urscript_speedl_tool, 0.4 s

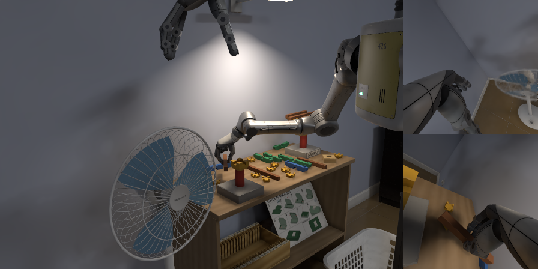R 92 526 1460, 0 98 22, -100 0 3, 13, tips 16 37 134, 25 65 135, 6 65 135, -11 46 60. L 0 -2 624, 0 100 0, 100 0 -2, 104, tips 9 10 133, 25 -112 135, 6 -113 135, -11 -113 131. Base. Camera 629, -1 26 97, 100 5 0

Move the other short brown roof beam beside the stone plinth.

speedl(in_tool([-0.009, -0.121, 0.045, -0.16, -0.01, -0.70]), a=5) # right
rq_move(254) # right
set_thumb([0.000, 0.000, -0.002]) # right
set_index([0.000, 0.000, 0.000]) # right
set_middle([0.000, 0.000, 0.000]) # right
set_ring([0.000, 0.000, 0.000]) # right
speedl(in_tool([0.001, 0.000, 0.000, 0.00, 0.00, 0.00]), a=5) # left
rq_move(0) # left
set_thumb([0.000, 0.000, 0.000]) # left
set_index([0.000, 0.000, 0.000]) # left
set_middle([0.000, 0.000, 0.000]) # left
set_ring([0.000, 0.000, 0.000]) # left
set_base([0.000, 0.000, 0.000])
